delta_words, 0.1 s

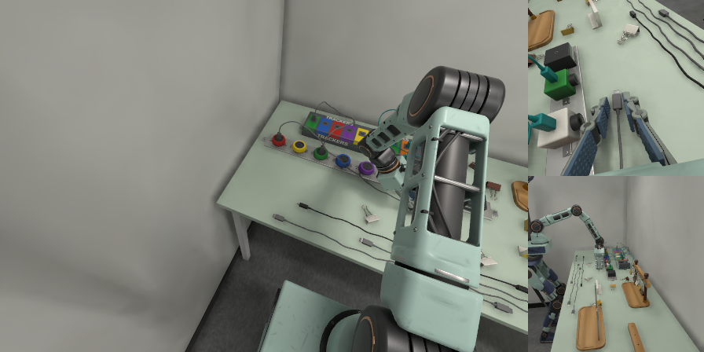R 509 703 379, 66 64 -39, -52 0 -86, 26. Base. Camera 726, 0 82 58, 100 0 0

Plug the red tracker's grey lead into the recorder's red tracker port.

R down 2 close 26 B500500500
